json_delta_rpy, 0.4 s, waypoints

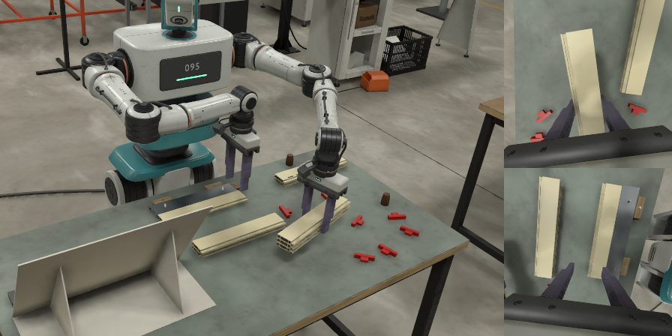R 350 44 98, 0 0 -100, -100 0 0, 65. L 602 137 72, -1 0 -100, -96 -27 1, 55. Base. Camera 1542 -825 1006, -68 53 -50, 57 82 8

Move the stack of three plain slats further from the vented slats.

{"right": {"position": {"x": -0.3, "y": 0.0, "z": 0.1}}, "left": {"position": {"x": 16.8, "y": -21.8, "z": -39.5}, "rotation": {"roll": -0.1, "pitch": -0.6, "yaw": -15.8}, "grip": 0.34}, "base": {"forward": -0.1, "left": 0.0, "turn_left": 0.0}}
